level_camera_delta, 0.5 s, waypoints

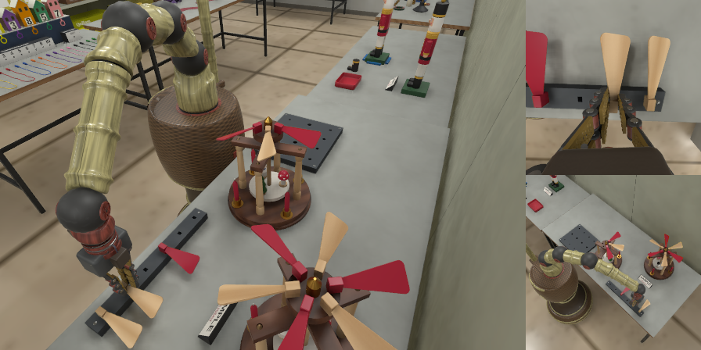R -353 680 380, -7 100 3, -41 0 -91, 15. Base. Camera 726, -2 66 75, 100 3 0

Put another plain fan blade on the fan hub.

R512323509499484499485 B500500500
